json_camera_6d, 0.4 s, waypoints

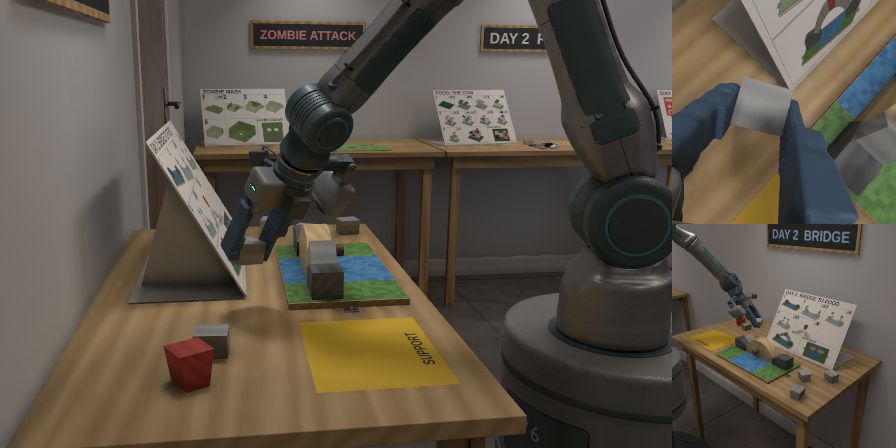R -121 41 1075, -39 76 52, 79 -2 61, 44. Camera 385, 1 -97 -23
{"arm": {"position": [-0.121, 0.041, 1.075], "rotation": [-0.474, -0.653, 0.591, 0.789, -0.016, 0.615], "gripper": 0.044}}

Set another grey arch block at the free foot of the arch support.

{"arm": {"position": [-0.086, -0.053, 1.185], "rotation": [-0.339, -0.499, 0.797, 0.849, 0.203, 0.488], "gripper": 0.036}}
